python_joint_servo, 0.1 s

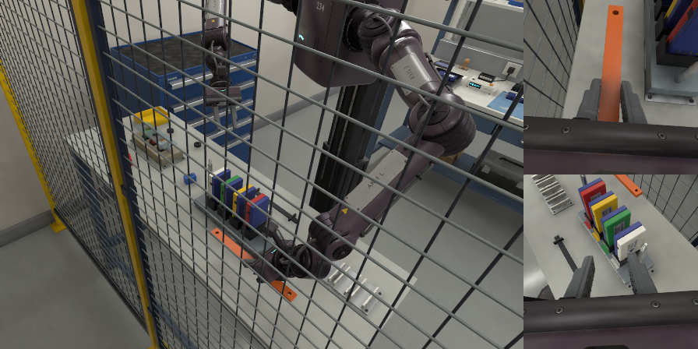R joints 93 51 -124 123 -15 2 -113, 378 1 1097, 7 74 -67, 100 -9 0, 40. L joints 50 76 -99 76 -14 43 -142, 430 393 946, 32 -67 -67, -90 -43 0, 23. Torso joints 928. Base. Camera 666 883 1651, -34 -71 -62, -92 37 9
right.servo_j([1.617, 0.884, -2.172, 2.142, -0.270, 0.035, -1.972])
right.gripper.move(0.040)
left.servo_j([0.878, 1.329, -1.729, 1.334, -0.248, 0.743, -2.479])
left.gripper.move(0.023)
torso.move(0.928)
base.move(0.000, 0.000, 0.000)

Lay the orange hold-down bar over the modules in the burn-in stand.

right.servo_j([1.617, 0.882, -2.172, 2.141, -0.271, 0.036, -1.971])
left.servo_j([0.881, 1.330, -1.729, 1.334, -0.253, 0.750, -2.480])
left.gripper.move(0.012)
